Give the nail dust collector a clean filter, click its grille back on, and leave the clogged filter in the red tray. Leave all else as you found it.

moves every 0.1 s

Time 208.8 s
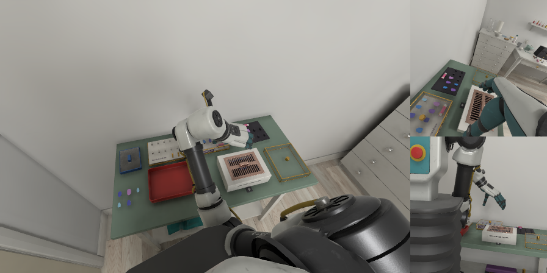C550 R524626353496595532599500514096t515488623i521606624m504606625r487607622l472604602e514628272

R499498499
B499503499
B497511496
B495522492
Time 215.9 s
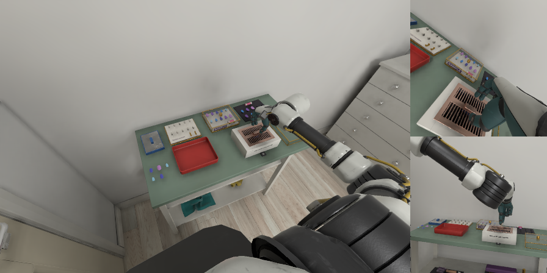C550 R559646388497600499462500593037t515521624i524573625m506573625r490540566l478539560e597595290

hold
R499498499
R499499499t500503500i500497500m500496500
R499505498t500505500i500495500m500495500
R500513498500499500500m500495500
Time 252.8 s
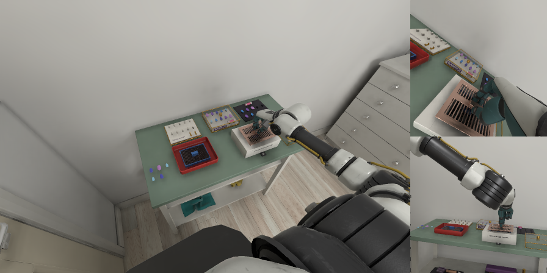C550 R560650388493599507461491592004t515535624i524555626m506555625r490543556l478541551e599595286

R499503498
R499502496
R498501496
R498501496
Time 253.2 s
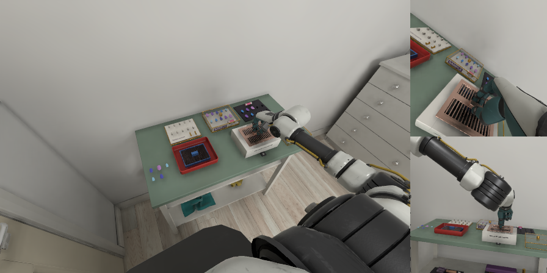C550 R559652387493599507461490592004t516536624i524555626m506555625r490543556l478541551e599596286

R498502496498500501500
R499503498495500501500
R500503500493500502500
R500505500494500502500
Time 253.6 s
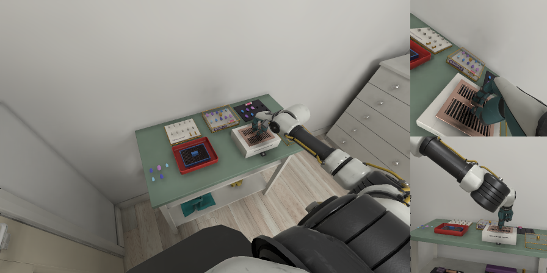C550 R559653387491600501461495592004t515536624i524555626m506555625r490543556l478541551e597597287

R500508500495500501500
R500511499
R500513498
R500513498
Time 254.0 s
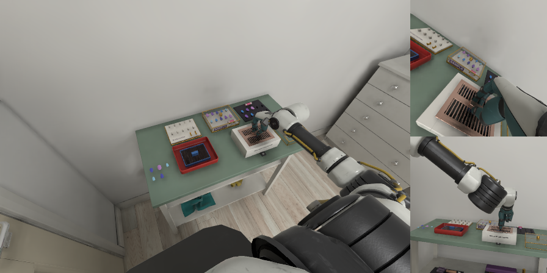C550 R560654389490600500461496592004t515535624i524555626m506555624r490543556l478541551e595599290

hold
hold
R500507498
R500501498
R500497498
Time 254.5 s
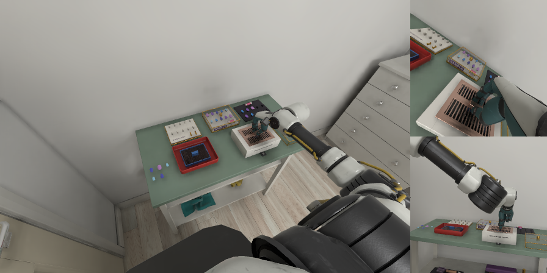C550 R560654389490600499461497592004t515535624i524555626m506555624r490543556l478541551e595599290

R500495498
hold
R499495498
hold
hold
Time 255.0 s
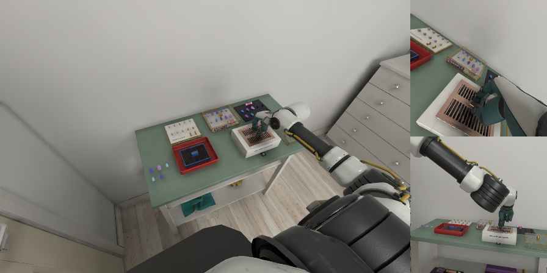C550 R559653387490599498462498592004t515535624i524555626m506555625r490543556l478541551e596598288

R500494498t504533484i496483492m499485491
Rt500501500i500499500m500499500
R500494498t500498500i500502500m501502500
R500492498t501496500i501504500m503503500
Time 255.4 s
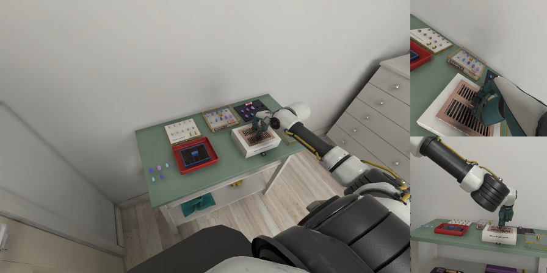C550 R559653387490599498462498592009t515533624i524557627m505557626r490543556l478541551e596597288

R500485498t500491499i500510499m501509499r500499502l500499501
R500477499t500480500i500523498m501523499r500496503l501497503
R500468500t500477500i499527498m501528499r500499505l501498505
R499464500t500483501i500518500m501519500r500499504
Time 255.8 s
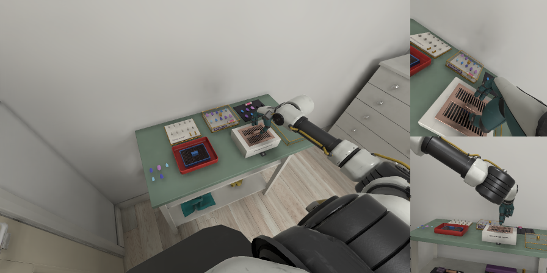C550 R560645387490600498462498592047t515516624i524578625m506578625r490540559l479539554e600590290

R499468499t500492500m500507500r500501505l500500502
R499476498l500500502
R499486499r500500503
Rr500500502
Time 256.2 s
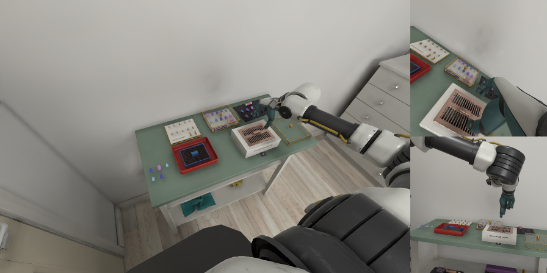C550 R560635387490600498461498592062t515508624i524586626m506586625r490541563l478539557e606576292

Rl501500502
Rr500499501
Rr500499501
Rl500500501
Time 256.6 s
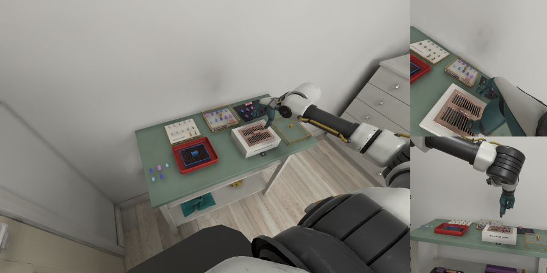C550 R559635387490599498462498592062t515508624i524586626m506586625r490540566l479539559e606576292

hold
hold
hold
hold
